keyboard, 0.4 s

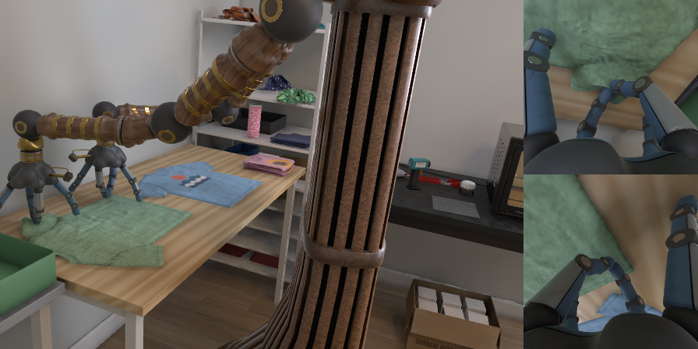R -486 616 1486, 0 100 0, 11 0 99, 0, tips 0 -4 176, 126 0 173, 0 9 175, -117 0 176. L -616 610 1240, 0 100 0, 61 0 -79, 0, tips 0 11 177, 115 0 177, 0 -7 174, -116 0 177. Base. Camera 1427, 3 32 95, 100 -9 0

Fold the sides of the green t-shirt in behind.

R> d3 r11 s1 thumb 0 -8 7 index 9 0 -7 middle 0 9 11 ring -15 0 -10 L> d5 r15 s2
